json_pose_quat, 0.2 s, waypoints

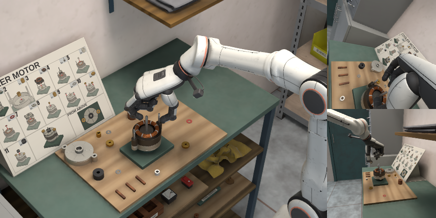R 614 9 183, 7 2 -100, 79 61 7, 31, tips 22 28 163, 23 99 158, 9 62 105, -14 57 94, -31 55 85. Camera -165 944 1325, 46 -59 -67, -78 -63 2
{"arm": {"position": [0.614, 0.009, 0.183], "rotation": [0.027, 0.438, 0.898, 0.025], "gripper": 0.031, "thumb": [0.022, 0.028, 0.163], "index": [0.023, 0.099, 0.158], "middle": [0.009, 0.062, 0.105], "ring": [-0.014, 0.057, 0.094], "little": [-0.031, 0.055, 0.085]}}

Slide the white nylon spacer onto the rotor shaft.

{"arm": {"position": [0.606, 0.013, 0.168], "rotation": [0.020, 0.367, 0.930, 0.026], "gripper": 0.022, "thumb": [0.024, 0.035, 0.155], "index": [0.024, 0.090, 0.157], "middle": [0.008, 0.062, 0.105], "little": [-0.030, 0.056, 0.084]}}
